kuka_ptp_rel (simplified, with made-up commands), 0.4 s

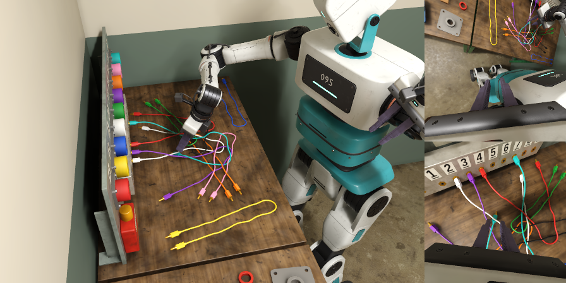R joints 65 45 -71 110 51 -106 109, 488 -276 62, 25 -33 -91, -79 -61 0, 28. L joints 136 86 -71 138 154 -101 77, 164 221 339, 3 -41 -91, 4 -91 41, 28. Torso joints 384. Base. Camera 896 660 953, -37 -66 -65, -87 49 0

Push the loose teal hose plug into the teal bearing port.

R: PTP_REL {A1 5.62, A2 -5.16, A3 -9.00, A4 1.30, A5 1.91, A6 -2.63, A7 12.30}
R: GRIP(19.6)
L: PTP_REL {A1 -0.03, A2 0.09, A3 -0.02, A4 0.03, A5 -0.03, A6 -0.01, A7 -0.07}
L: GRIP(28.7)
